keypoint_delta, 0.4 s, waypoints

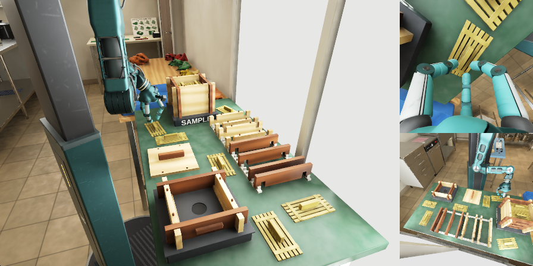R -239 504 1012, 0 100 0, -90 0 -44, 26, tips 0 -27 152, 15 9 153, -16 9 152. Base. Camera 562, -1 50 86, 100 2 0

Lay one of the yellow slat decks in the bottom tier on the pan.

R504512492504500502496500498t500500500i500500500m500500500 B500500500
